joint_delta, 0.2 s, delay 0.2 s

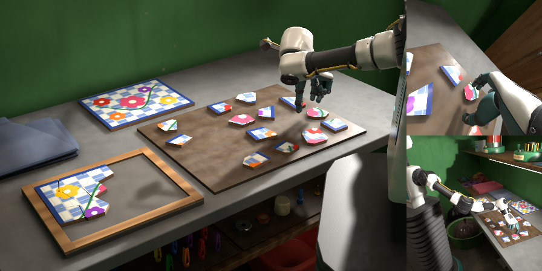R joints -14 64 72 31 -78 110, 225 -745 912, 0 0 -100, -43 -90 0, 66, tips 15 6 124, 24 87 125, 6 87 125, -10 40 66, -21 39 60. Torso joints 454. Base. Camera 136 660 1599, 23 -84 -49, -97 -26 -1

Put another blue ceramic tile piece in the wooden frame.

R556479397486517465501t500500500i500500500m500500500r500500500l500500500 B500500500
